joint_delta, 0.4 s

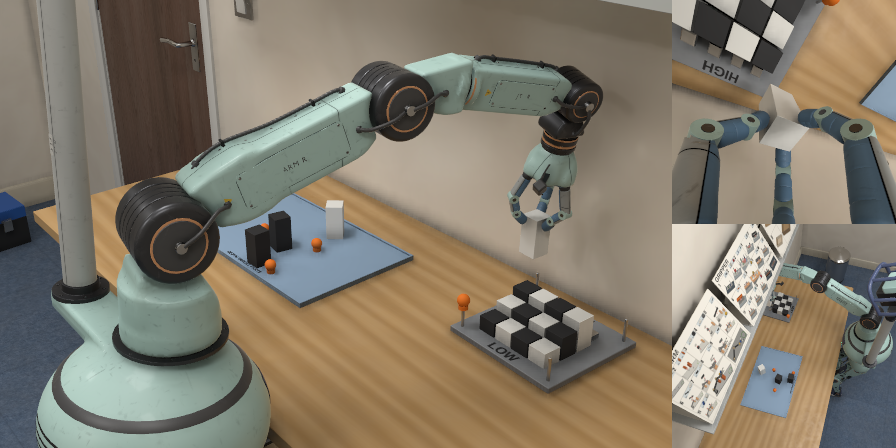R joints 11 60 39 13 79 -102, 679 -76 195, 0 22 -98, 4 98 22, 36, tips 0 -25 145, 23 12 146, -25 13 146. Torso joints 315. Base. Camera -469 -1011 897, 53 72 -44, 80 -61 -3

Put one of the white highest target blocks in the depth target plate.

R499500500499500502485t500513495i479491490m521491490 B500470500
